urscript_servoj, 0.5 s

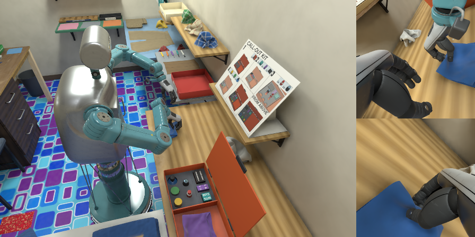R joints 61 3 -84 94 20 -98 92, 442 52 25, -7 1 -100, 98 -16 -7, 0, tips 15 42 122, 19 57 125, 3 56 124. L joints 74 71 -80 121 83 -41 -1, 438 205 128, 0 -13 -99, -64 76 -10, 40, tips 15 -20 124, 21 -74 125, 4 -74 125. Torso joints 296. Base. Camera 234 -949 1012, 17 73 -66, 97 -23 0
servoj([1.0633, 0.0464, -1.4580, 1.6365, 0.3545, -1.7142, 1.6071]) # right
rq_move(255) # right
set_thumb([0.015, 0.042, 0.122]) # right
set_index([0.019, 0.057, 0.125]) # right
set_middle([0.003, 0.056, 0.124]) # right
servoj([1.2873, 1.2305, -1.3913, 2.1114, 1.4444, -0.7107, -0.0199]) # left
rq_move(150) # left
set_thumb([0.015, -0.020, 0.124]) # left
set_index([0.021, -0.074, 0.125]) # left
set_middle([0.004, -0.074, 0.125]) # left
set_torso([0.296])
set_base([0.000, 0.000, 0.0000])

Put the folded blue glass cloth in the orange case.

servoj([1.1541, 0.0667, -1.3908, 1.8224, 0.4418, -1.8869, 1.5982]) # right
set_thumb([0.019, 0.065, 0.111]) # right
set_index([0.020, 0.039, 0.118]) # right
set_middle([0.004, 0.050, 0.121]) # right
rq_move(149) # left
set_thumb([0.016, -0.020, 0.124]) # left
set_base([0.000, 0.000, 0.0003])
